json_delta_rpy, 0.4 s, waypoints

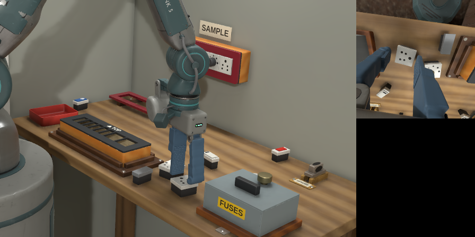R 447 -12 44, -1 0 -100, -22 98 0, 56. Camera -10 -1122 581, 35 88 -33, 93 -35 7

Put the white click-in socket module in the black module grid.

{"arm": {"position": {"x": -0.1, "y": -0.3, "z": -18.8}, "rotation": {"roll": 0.0, "pitch": 0.1, "yaw": 0.3}}}
